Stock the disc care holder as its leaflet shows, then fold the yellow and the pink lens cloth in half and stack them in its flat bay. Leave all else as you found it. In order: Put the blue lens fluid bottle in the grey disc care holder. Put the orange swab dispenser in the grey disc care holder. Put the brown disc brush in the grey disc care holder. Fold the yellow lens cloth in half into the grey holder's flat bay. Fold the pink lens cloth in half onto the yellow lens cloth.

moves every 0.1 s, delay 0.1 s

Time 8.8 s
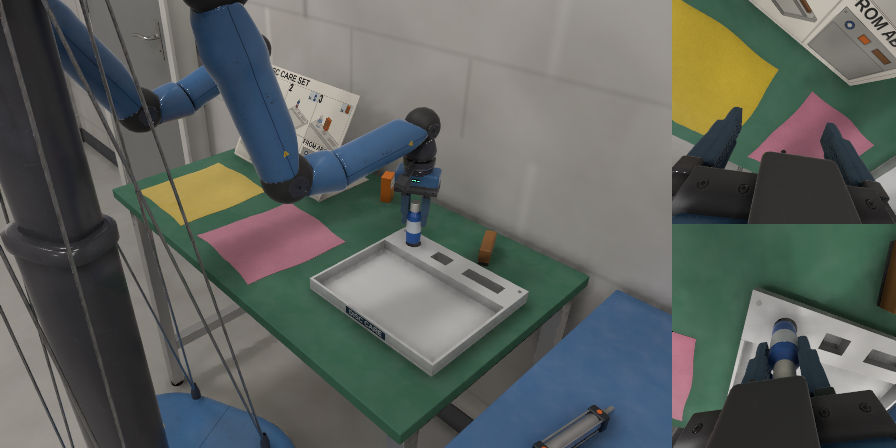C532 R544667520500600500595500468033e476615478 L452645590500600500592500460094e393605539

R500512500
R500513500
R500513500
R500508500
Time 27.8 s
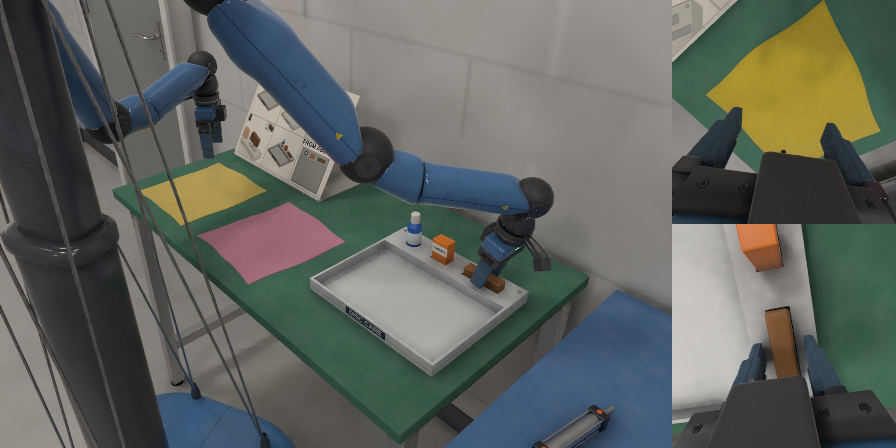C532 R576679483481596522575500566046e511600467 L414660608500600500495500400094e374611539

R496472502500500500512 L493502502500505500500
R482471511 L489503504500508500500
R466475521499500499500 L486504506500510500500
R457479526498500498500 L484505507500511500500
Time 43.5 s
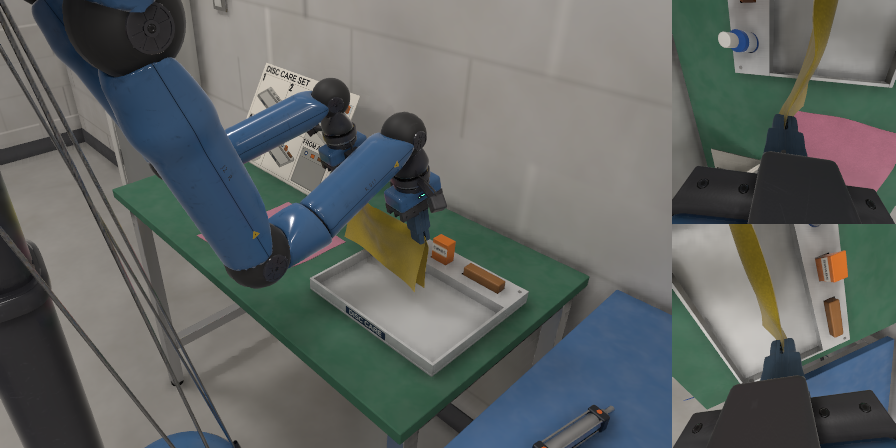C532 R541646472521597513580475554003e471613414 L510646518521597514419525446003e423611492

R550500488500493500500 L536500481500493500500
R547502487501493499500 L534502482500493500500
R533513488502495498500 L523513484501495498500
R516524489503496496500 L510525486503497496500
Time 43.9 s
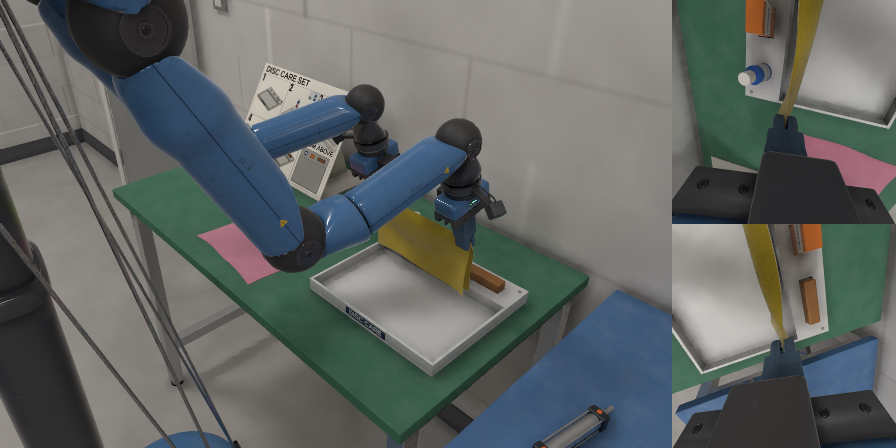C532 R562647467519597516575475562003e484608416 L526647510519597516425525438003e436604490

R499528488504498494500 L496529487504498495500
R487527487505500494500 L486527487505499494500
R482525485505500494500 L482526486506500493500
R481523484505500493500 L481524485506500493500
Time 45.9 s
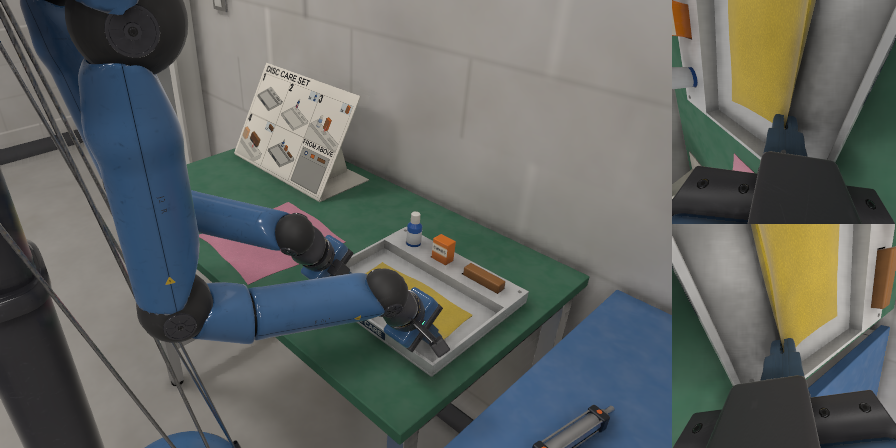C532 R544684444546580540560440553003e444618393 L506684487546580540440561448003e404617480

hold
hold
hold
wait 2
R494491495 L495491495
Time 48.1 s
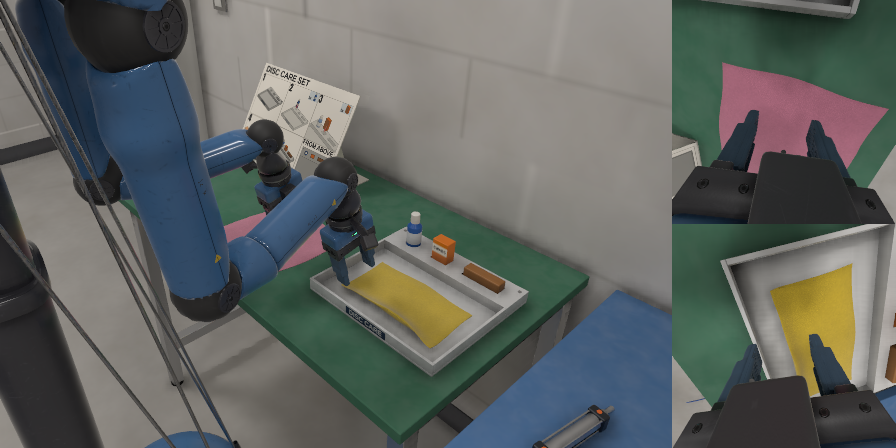C532 R507668477516598512576480561058e453618404 L472668521516598512423520439058e388619484

R466501542497501506500 L468502542497501505500
R466501541497501506500 L468502543497501505500
R466502541497501505500 L469502543497501506500
R466502541497501505500 L469502543497501506500
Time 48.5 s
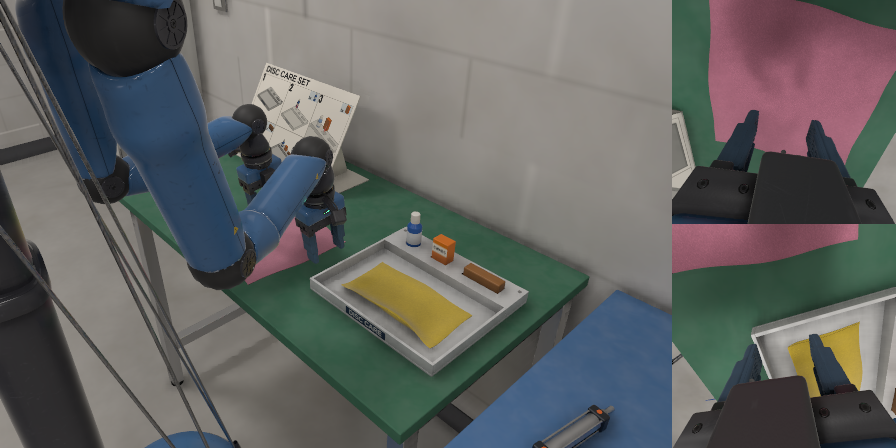C532 R491669496509599506579489561058e457615418 L457669540510599506421511439058e390618486

R467501540497501506500 L470502542497501505500
R472500534497501505500 L474501536498501505500
R479500525498501503500 L481500527499501504500
R489500513 L490500514
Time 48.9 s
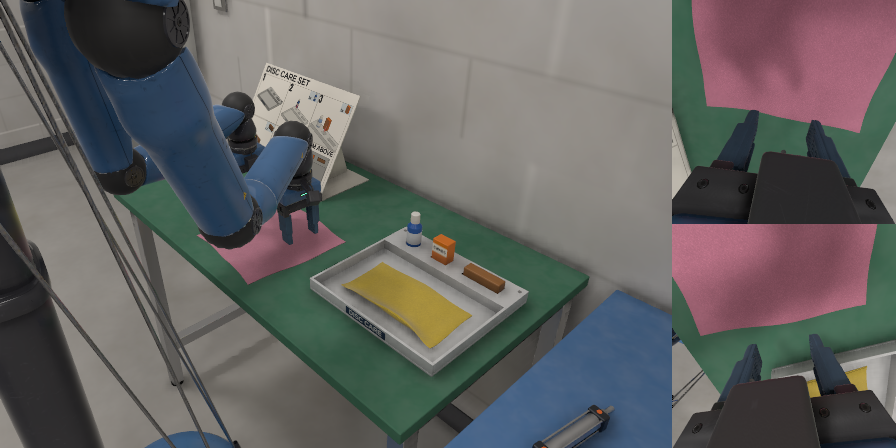C532 R477670513502600500580498560058e457608435 L444670558502600501420502441058e395618493

L497500504500500501500
R500499499
R500499499500500501500
R500500500
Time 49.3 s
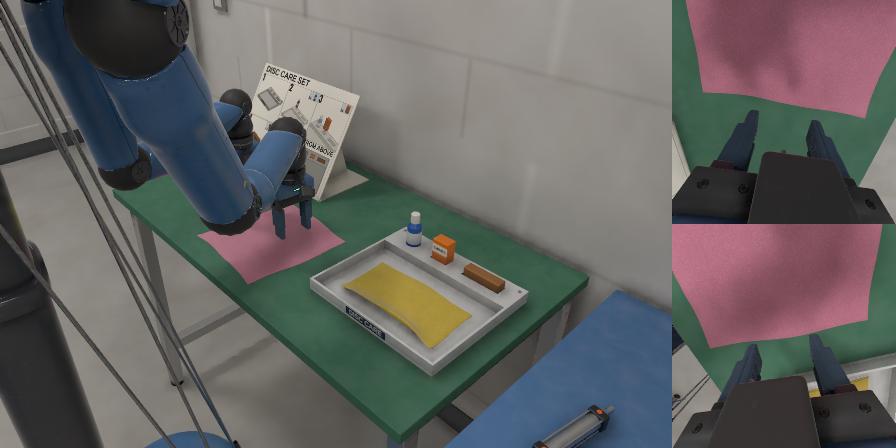C532 R475670516501600500580499559058e457606438 L442670561501600500419500441058e396617496

hold
R500502500 L500501500
R501510498 L500510498
R502520495 L500520496500499500500
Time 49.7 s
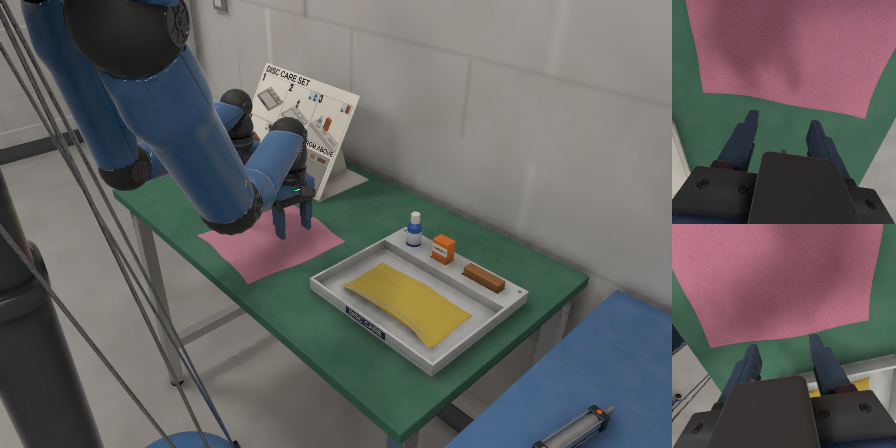C532 R475670516500600500580500559058e457606438 L442670562501600500419500441058e396617496

R503528494500499500500 L499528494
R504531494 L499531494500499500500
R503525496 L500526496
R501517498 L500518499
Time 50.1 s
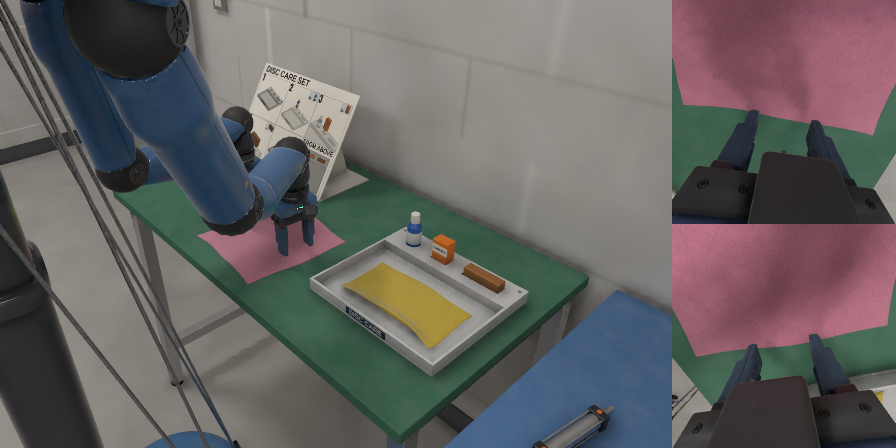C532 R476681514500600499580500560058e458606438 L441681559500600500420500440058e395618494

R500513499 L500512500
R500510499 L500510499
R500505500 L500505499
hold
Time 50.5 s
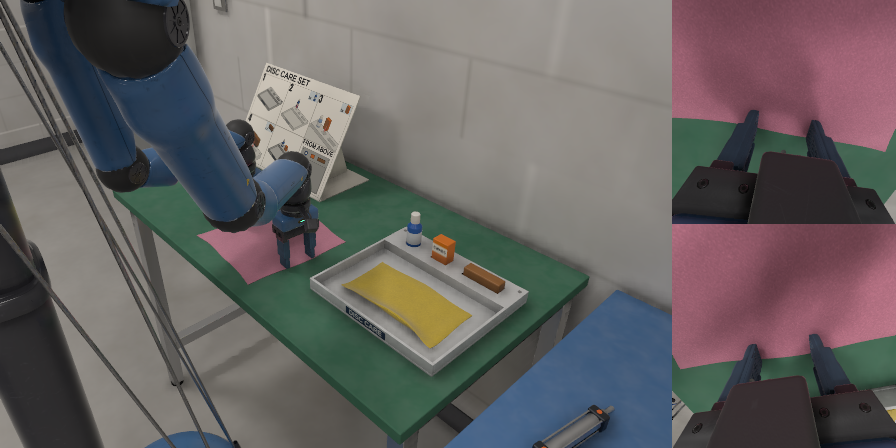C532 R476688513500600499580500560058e458606439 L442688559500600500420500440058e395617495

R499502500500499500490 L500503500500500500490
R499502500500499500490 L500503500500500500490
R500502499500500500490 L499502499500500500490
hold
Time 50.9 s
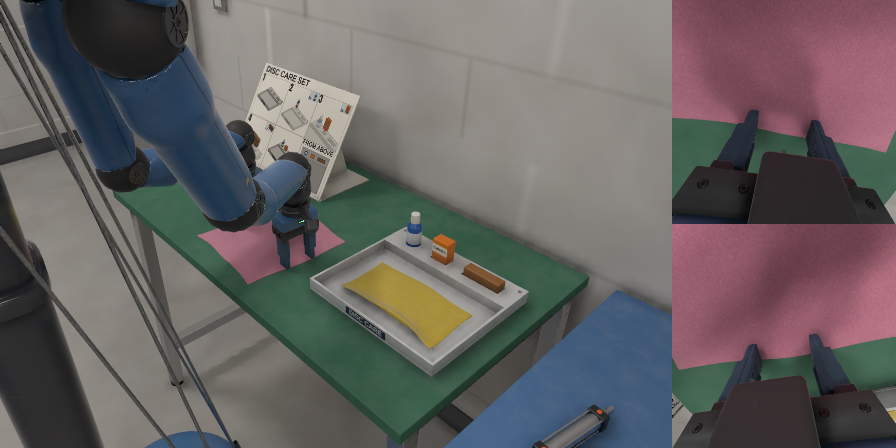C532 R476688513500600500580500561058e458605439 L442688559500600500420500440058e395617495

R500502500500500500490 L500503500500500500490
R500502500500500500490 L500503500500500500490
R500502500500500500490 L500502500500500500490
R500502500500500500490
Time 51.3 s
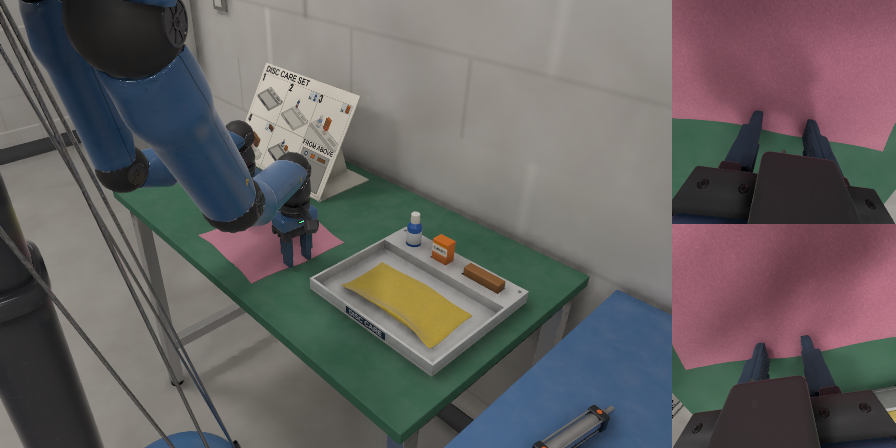C532 R476688513500600500580500561039e458606439 L441688559500600500420500440049e395618494

R500502500500500500490
L500503500500500500490
R500502499500500500490 L500503500500500500490
R500502499500500500490 L500502500500500500490
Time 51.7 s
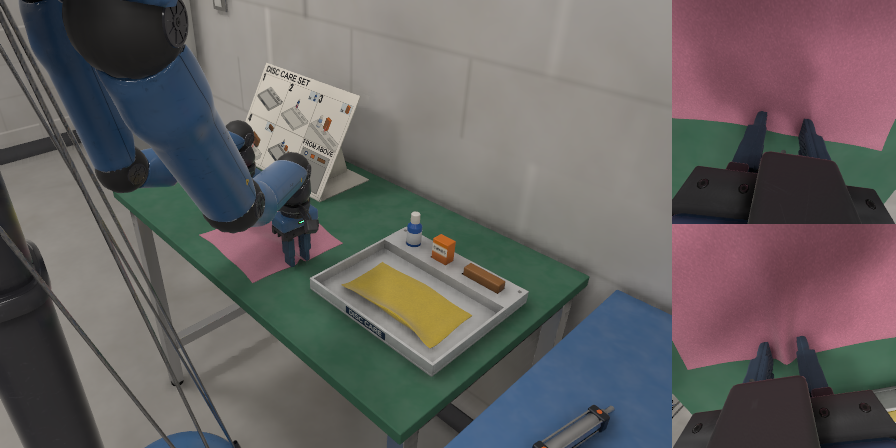C532 R476688513500600500580500561030e458606439 L441688559500600500420500440040e395618494

R500502500499500500490 L501502501499500500490
R500502500499500500490 L501503501500500500490
R500502500500500500490 L500502501500500499490
R500502499500500500493 L500502500500500499490
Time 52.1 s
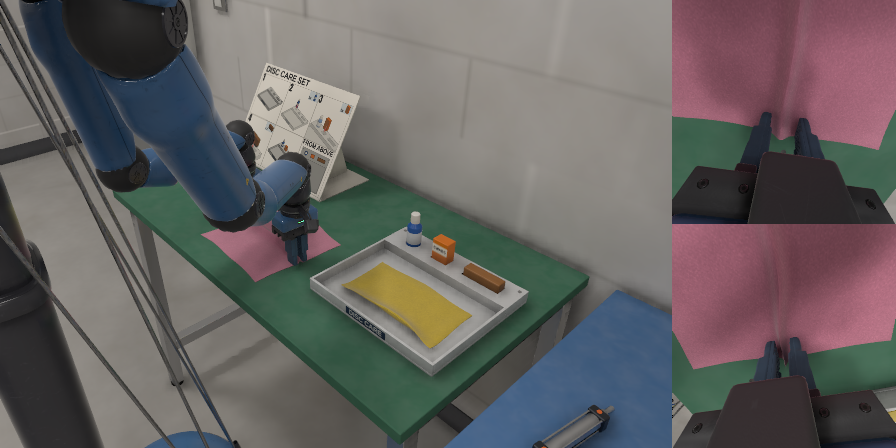C532 R476688513500600500579500561015e458605439 L441688559500600500420500440030e395618495

R500502499500500500494 L500503500500500500490
L501503500500500500490
L501502501500500500494
L500502501500500500494
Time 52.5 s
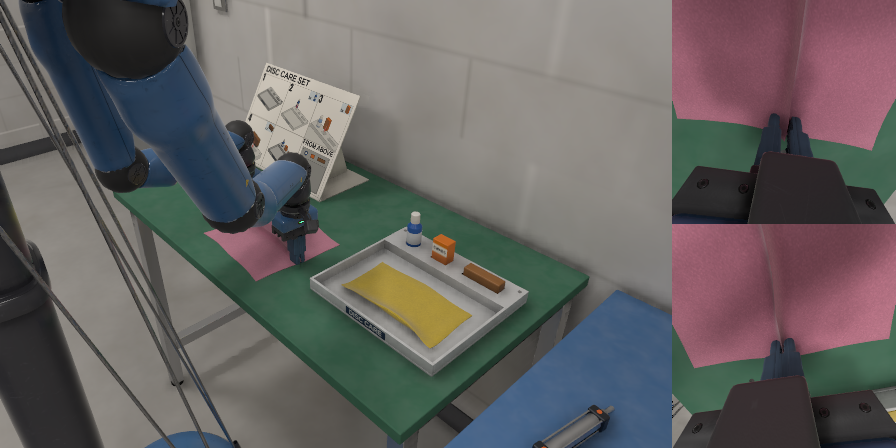C532 R476688513500600501579500561003e458606439 L441688559500600500420500440012e395618494

hold
hold
hold
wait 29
R500489500500500498500 L500489500501500499500
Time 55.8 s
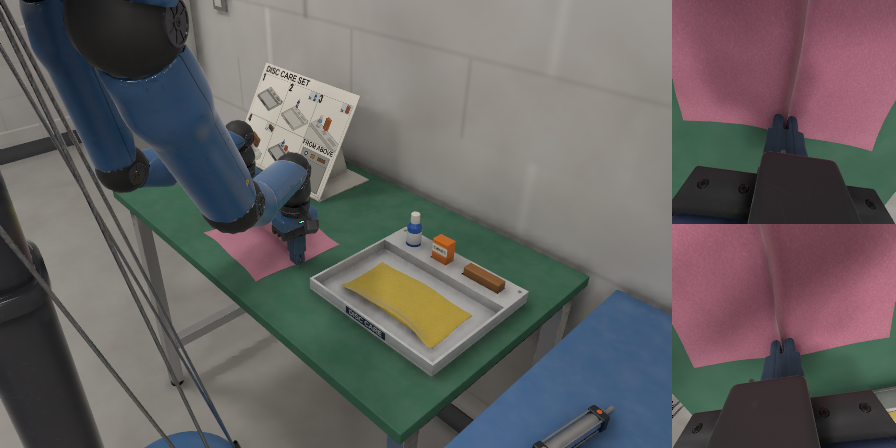C532 R476688513500600500579500561003e458606439 L442688559501600500420501440003e395618495

R500474500501500497500 L500474500502500498500
R500462500503500496500 L499462500503500496500
R500455498504500495500 L499456499504500495500
R499450498505500493500 L500450499505500494500
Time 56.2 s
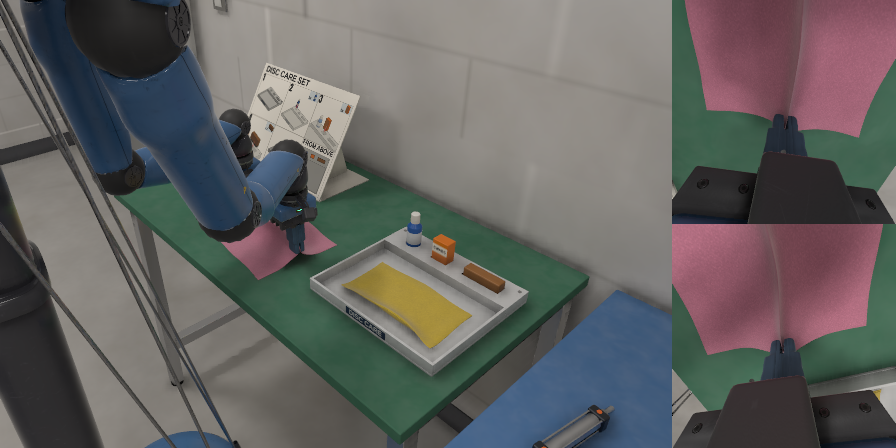C532 R476678514504600503579495561003e456608434 L442678559504600503420505440003e393618492

R501448499506500492500 L501447499506500492500
R505448498506500492500 L504448498506500492500
R512452494505500493500 L511453495505500493500
R526467487503500495500 L526468486503499495500
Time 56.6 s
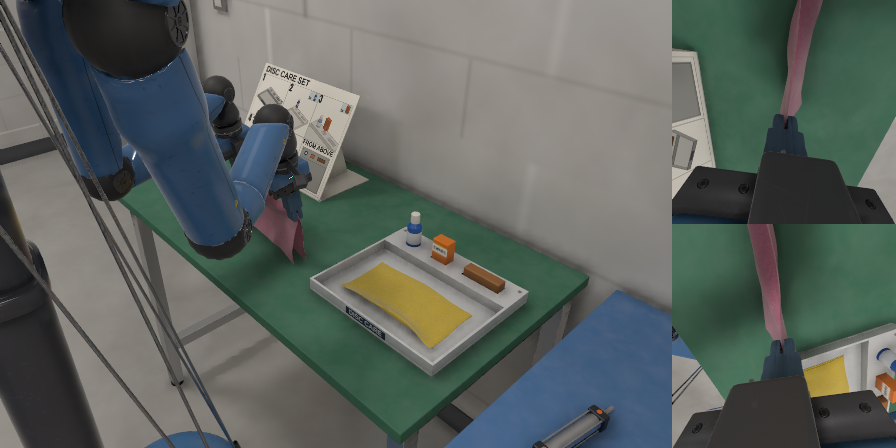C532 R477655513515598512578481560003e454611428 L442655558515598512422519441003e390618487

R541485479501500497500 L539485478
R548495475500499499500 L546495475501499499500
R549499475 L547498474
R548500475500499500500 L546500473500499500500
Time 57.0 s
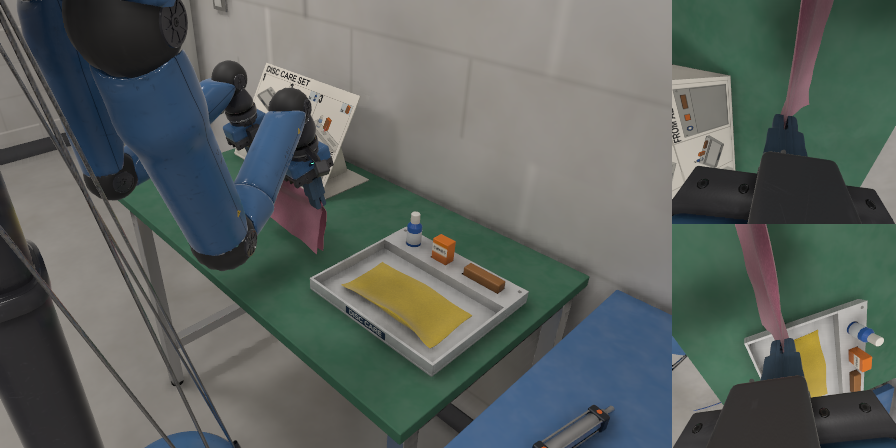C532 R492646505520597515576475560003e457613423 L457646550520597516424525441003e392618489

R546500475 L546500474499499500500
R546499475500499499500 L546500474
R547499476 L546500474500499499500
R548500476500499499500 L546500474
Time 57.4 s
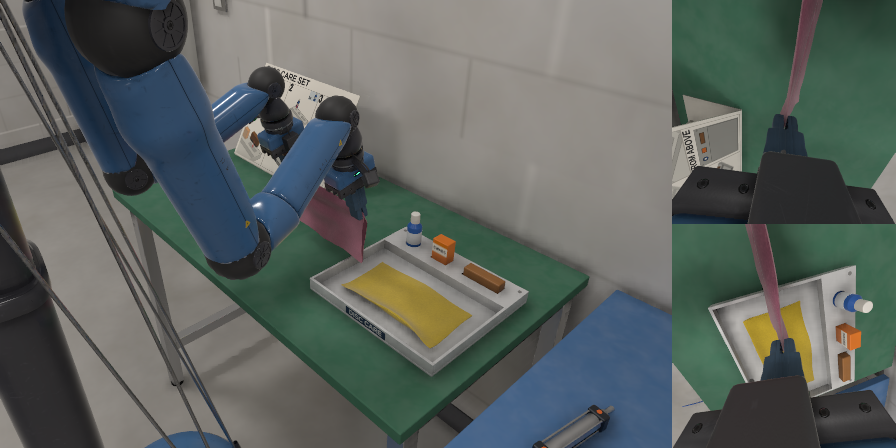C532 R513646494519597516575475561003e463614419 L477646538519597515424525440003e401617492

R548500475 L546500474500499500500
R547500475499499500500 L546500474499499500500
R547499475 L546499474
R547499476500499499500 L546499474500499499500
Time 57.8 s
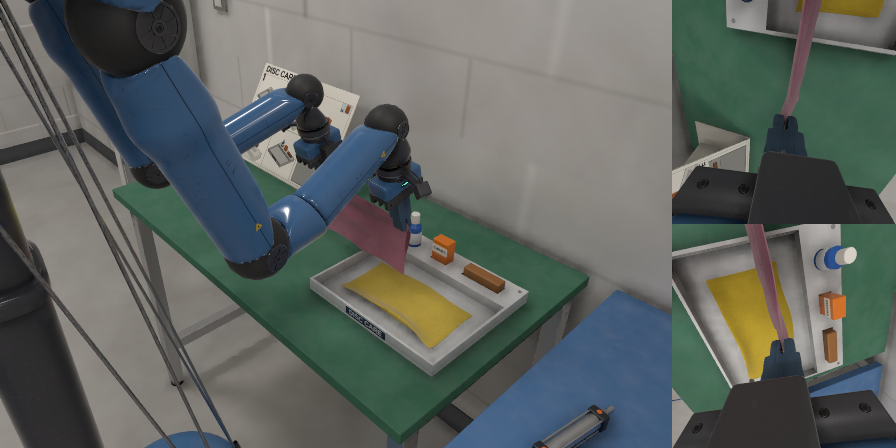C532 R534646483519597516574476562003e470612418 L497646527519597516425525438003e414614493

R547500475 L546500474500498499500
R547500475500499499500 L546500474
R545499476 L544499475500499500500
R538499480500499500500 L537499479
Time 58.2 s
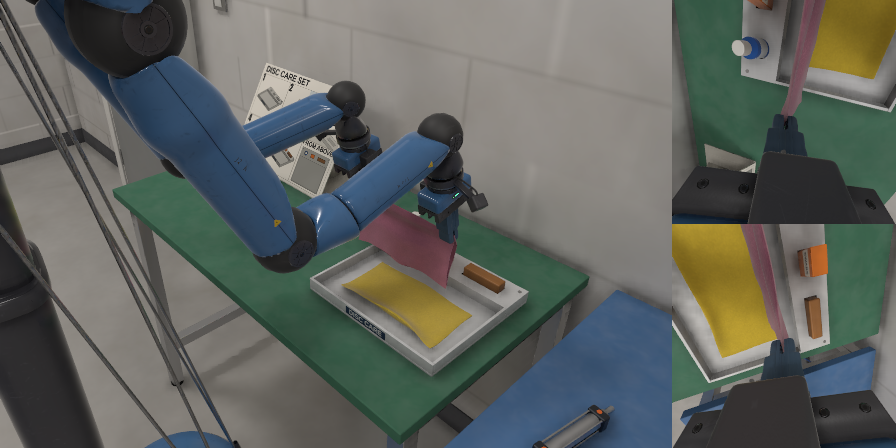C532 R555647472519597516573475563003e481609418 L518647515519597516427525437003e430608492

R528499485 L528499484
R514499492 L515499492
R503499498
hold
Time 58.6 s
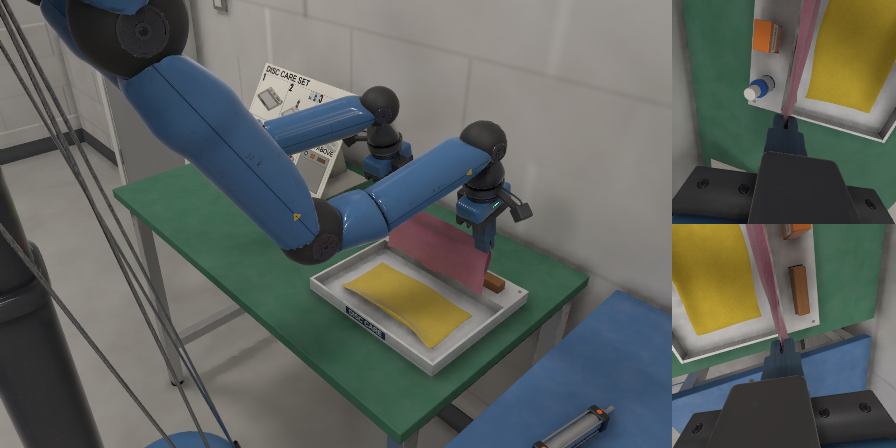C532 R568647465518597517573475564003e489605417 L530646508519597516427525436003e440601490

hold
hold
hold
L501501500
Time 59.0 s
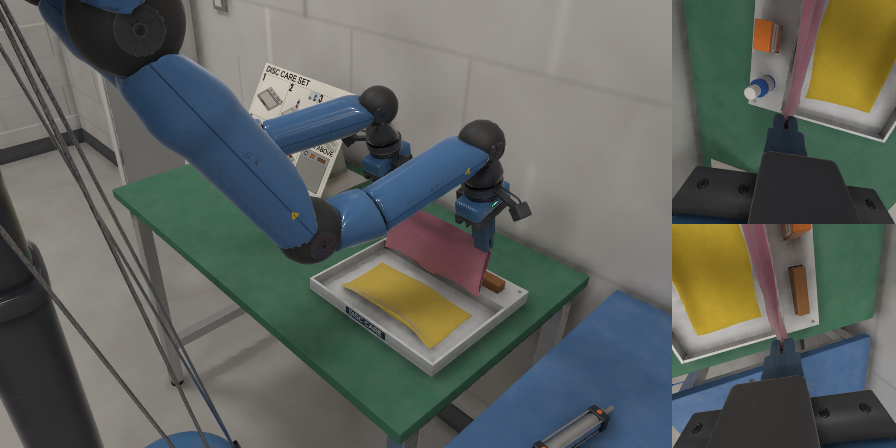C532 R568646465519597516573475564003e489605417 L530646508519597516427525436003e440602490

L501500500
hold
hold
hold
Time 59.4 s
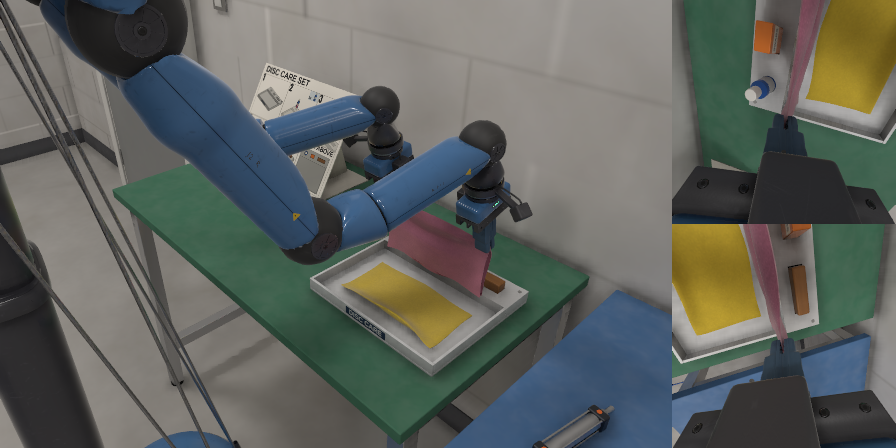C532 R568646465519597516573475564003e489605417 L530646508519597516427525436003e441601490

hold
hold
hold
R497511497501500498500 L497512497502499498500
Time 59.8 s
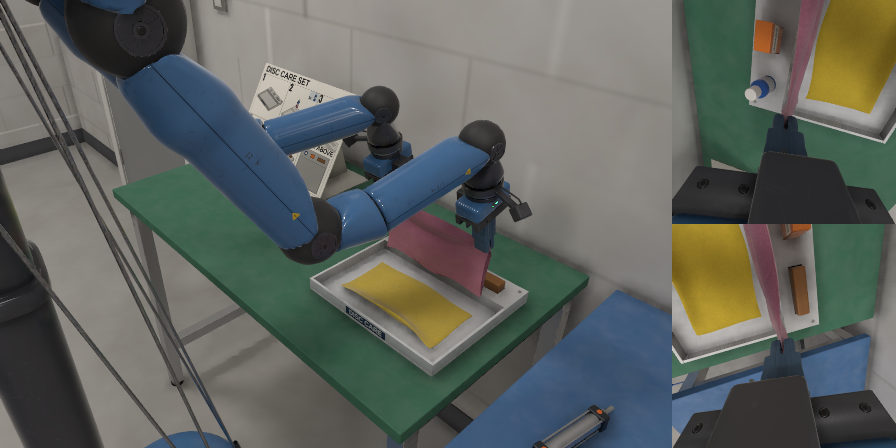C532 R568646465519597516573475564003e489605417 L530646508519597516427525436003e441601490

R494523495503500496500 L493523494503499497500
R489527490504500495500 L488527490504500496500
R485526487505500494500 L485526487505500494500
R482525485505499494500 L483525485505500493500
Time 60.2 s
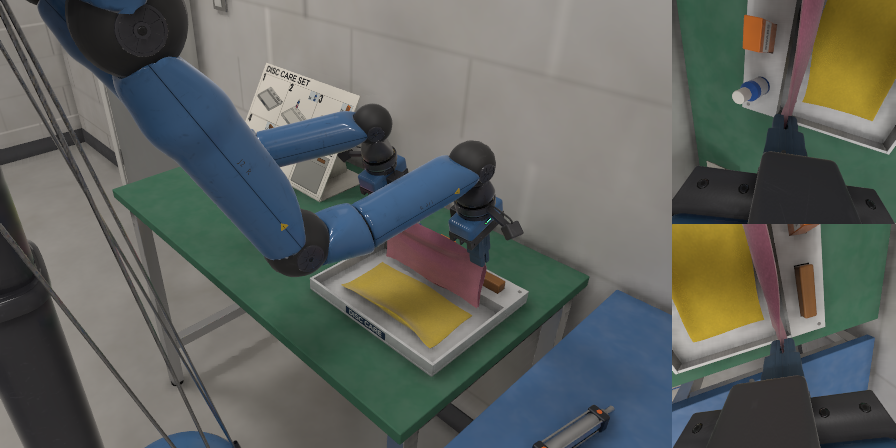C532 R566655463523595520571470563003e482609413 L528655506523595520429530437003e435605488

R482522484506500494500 L482523484505500494500
R482522484506500494500 L481522484506500494500
R482523484505500494500 L482522484506500493500
R482522483505500493500 L482522484505500494500
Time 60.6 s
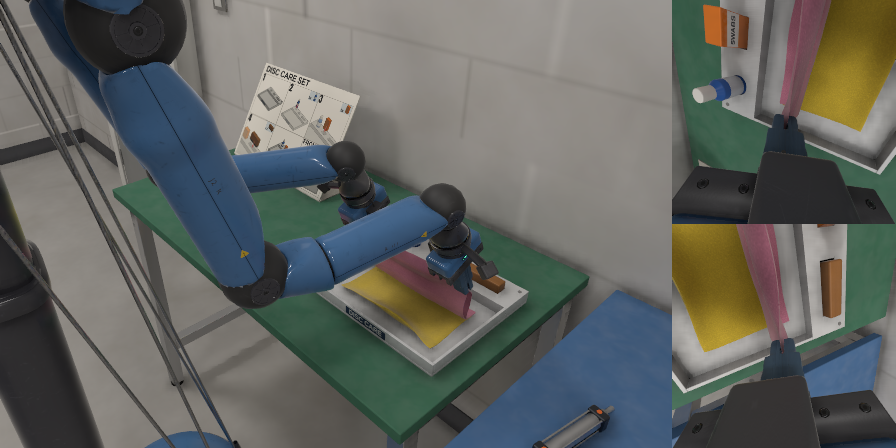C532 R557665456531591528568458560003e468616404 L520665499531591528432542440003e421612483

R481522484506500493500 L482522484505500494500
R481522484506500494500 L481522484506500494500
R482521484505500494500 L481522484506500494500
R484519485505500494500 L483520485505501494500
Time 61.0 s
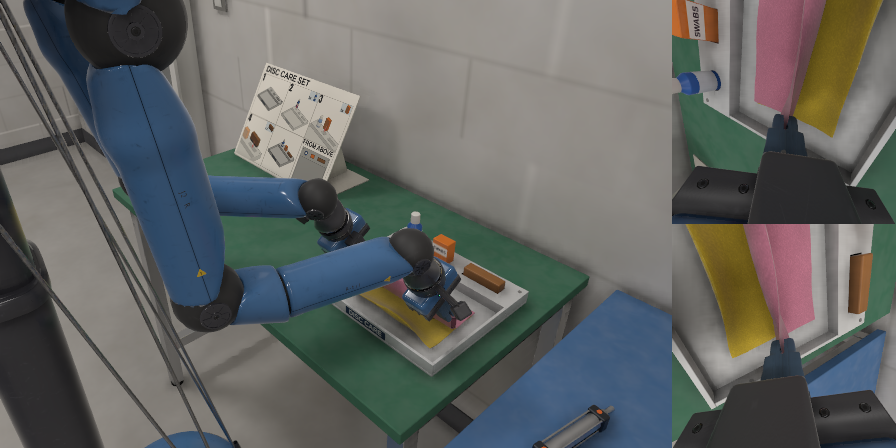C532 R549675449540585535563447556003e453618396 L512675492540585535437553444003e410616481

R487516487504500495500 L486516488504501495500
R492510493 L492509493
hold
hold
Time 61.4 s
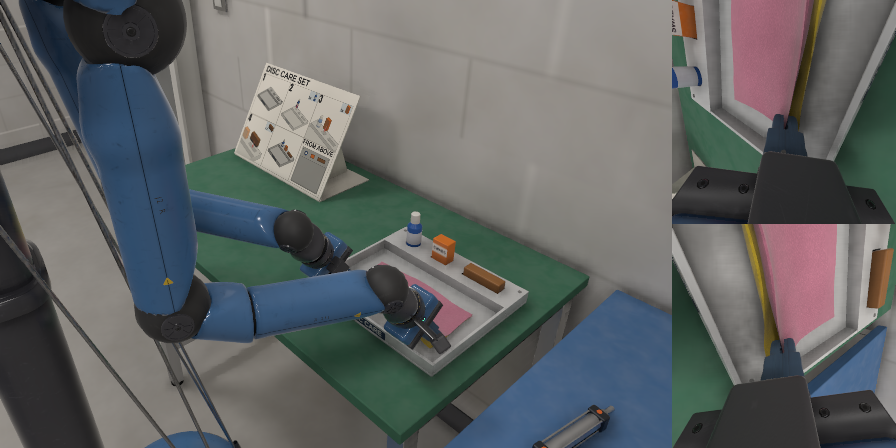C532 R544682444546580540559440553003e444618393 L506682487546579540440561448003e403617480

hold
hold
R500499500501500500513 L500500500500500500513
hold
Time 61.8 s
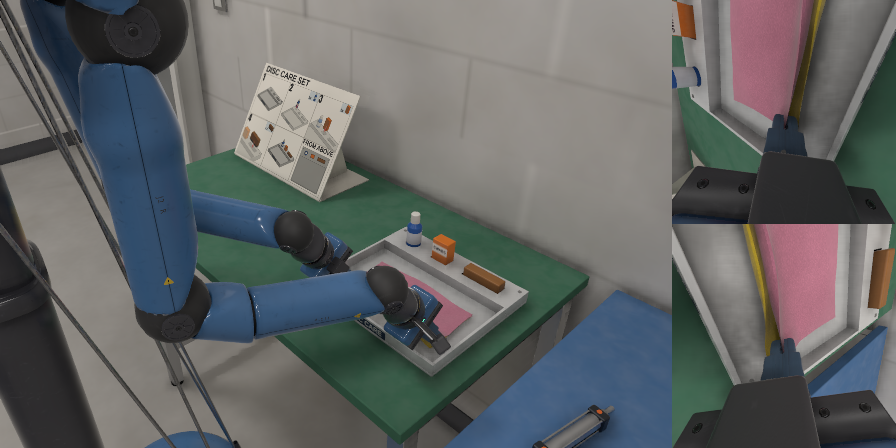C532 R544682444546580540559440553003e444618393 L506682487546580540440561448003e403617480

hold
hold
hold
hold
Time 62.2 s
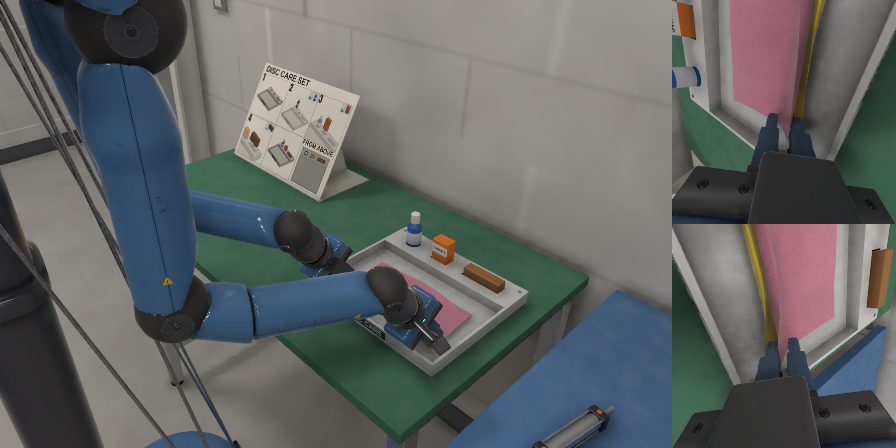C532 R544682444546579540559439553016e444618393 L506682487546580540440561448016e403617480

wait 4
L499499500
hold
hold
R494492495 L494493495
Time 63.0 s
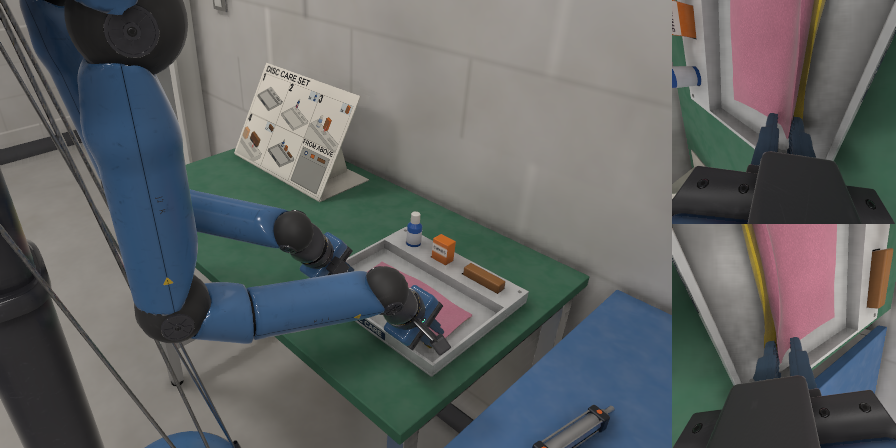C532 R544682444546579540559439553016e444618393 L506682487546580540440561448016e403617480

R489485490 L489485491
R487480488499500501500 L487480489499500501500
R487478489497500503500 L488478489498499503500
R492479494494500506500 L492478493494499507500
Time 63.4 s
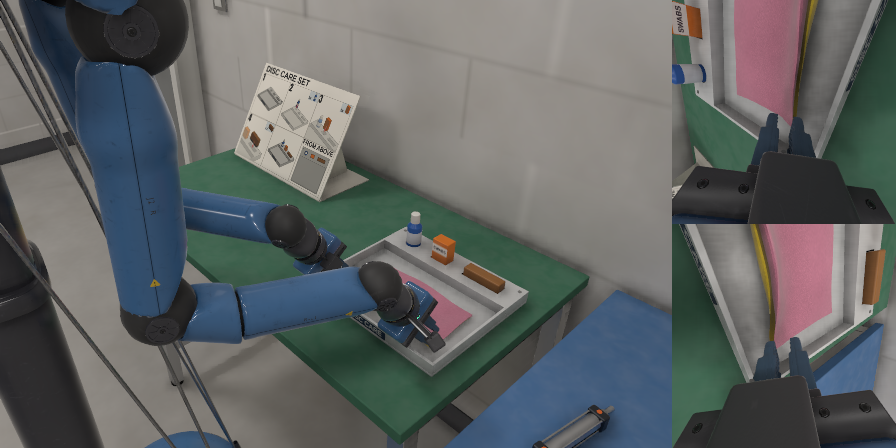C532 R540676440545580540560440553016e439618391 L502676483545580539440560447016e399618481

R497478497491500510540 L496478497491500510540
R497473495490500511540 L495473497490500511540
R493469491490500511540 L490468495491500511540
R488465486493500508540 L483465492493500508540
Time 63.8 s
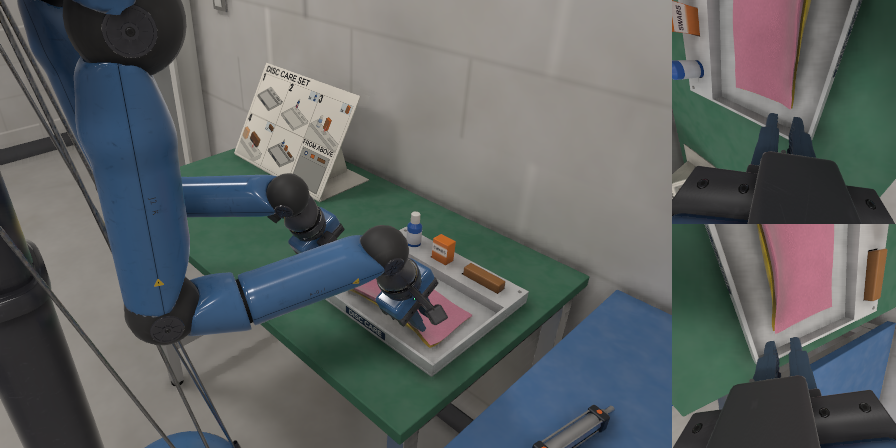C532 R537666438535589530566454559016e442618392 L499666481534589530433545441016e400618481

R484464482496500505540 L477464489496500504540
R484469483498500503540 L478470490498500502540
R488478487499500502540 L484479493499499502538
R494489493499500501538 L492489496
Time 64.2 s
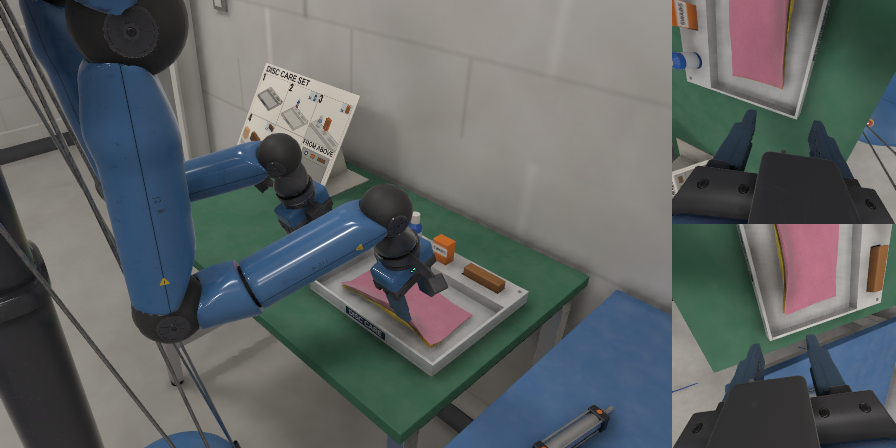C532 R531651431527593523570464562056e443618392 L490651477528593523430536438070e399618481

hold
hold
hold
hold
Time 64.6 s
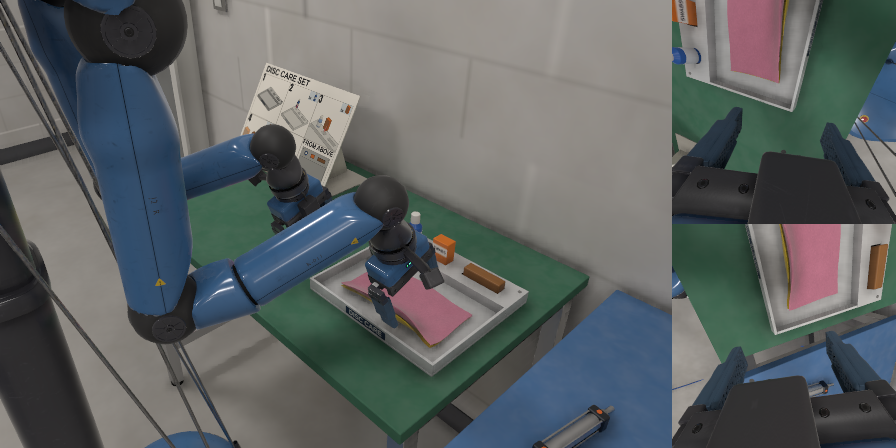C532 R529648429526594523570465562094e442618392 L488648476526594523430534438094e399618481

hold
hold
hold
hold
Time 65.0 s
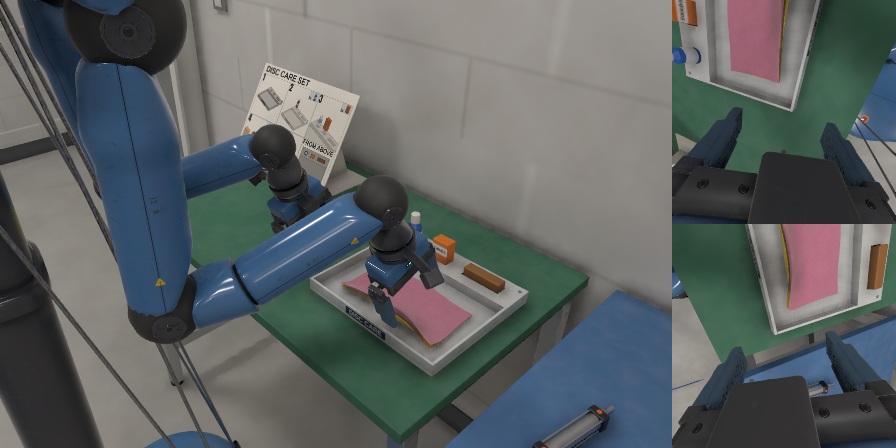C532 R529648429526594523570465562094e442618392 L488648476526594523430535438094e399618481

hold
hold
hold
hold
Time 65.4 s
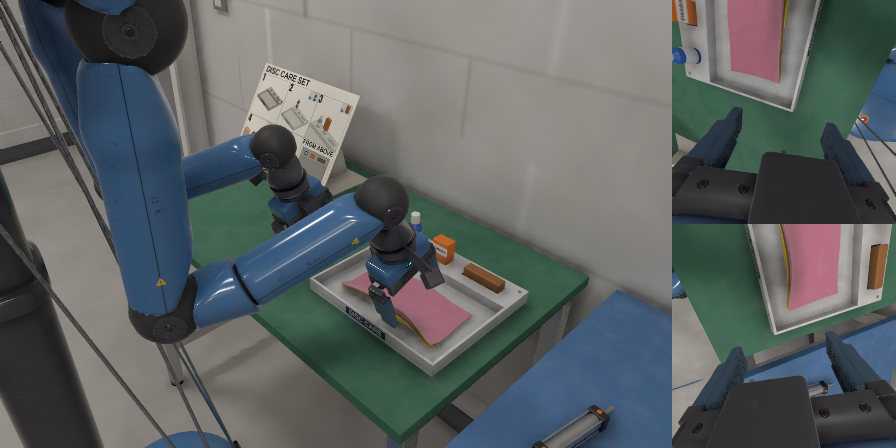C532 R529648429526594523570465562094e442618392 L488648476526594523430534438094e399618481

hold
hold
hold
hold
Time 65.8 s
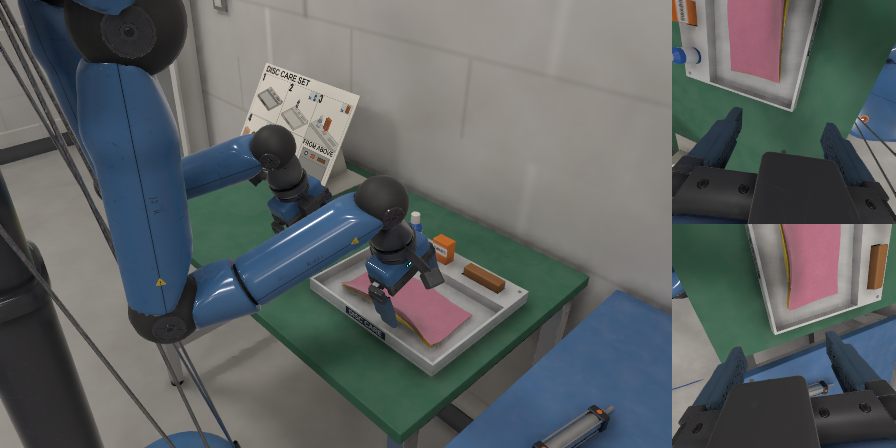C532 R529648429526594523570465562094e442618392 L488648476526594523430535438094e399618481

hold
hold
hold
hold
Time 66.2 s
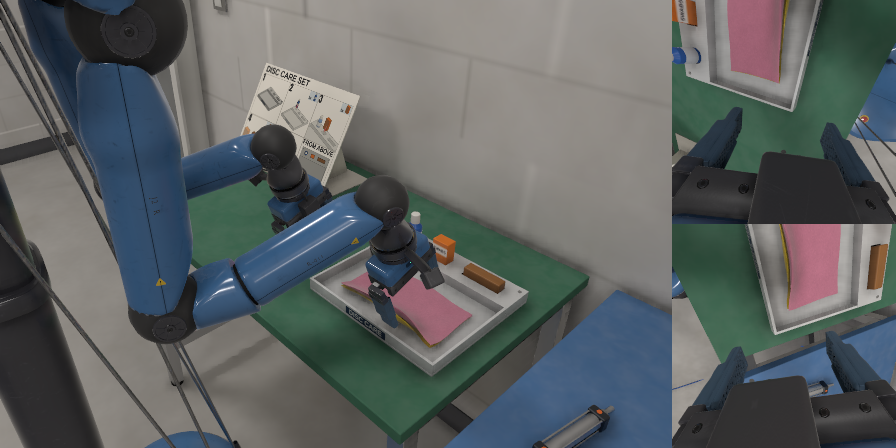C532 R529648429526594523570465562094e442618392 L488648476526594523430535438094e399618481

done
